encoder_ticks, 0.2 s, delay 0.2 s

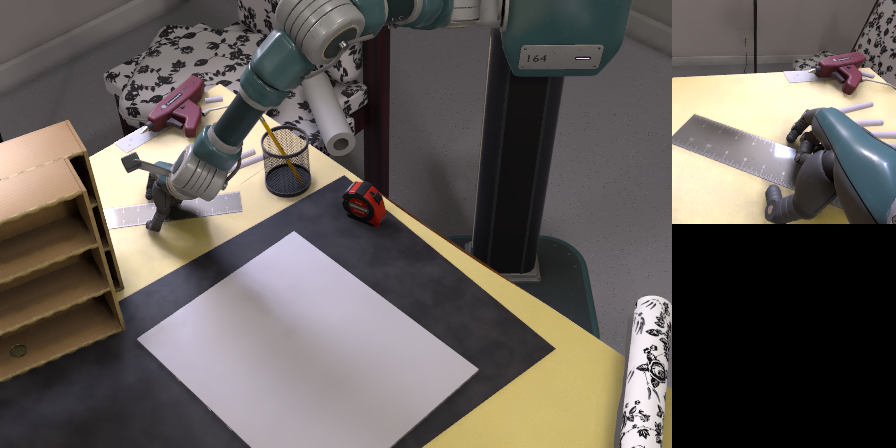R joints 118 33 139 87 -40 36 -14, 270 -679 5, 9 -45 -89, -98 -19 0, 38, tips 16 11 114, 15 83 115, 7 43 74, -9 40 66, -22 39 59. Torso joints 566. Camera 1496 -275 1209, -70 -5 -71, -4 100 -3
3395,2423,3627,3041,1594,2455,1884,38,16,11,114,15,83,115,7,43,74,-9,40,66,-22,39,59,566

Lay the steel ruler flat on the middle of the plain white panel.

3373,2430,3639,3029,1597,2451,1888,29,16,16,106,16,77,107,7,44,73,-9,40,65,-21,39,59,565
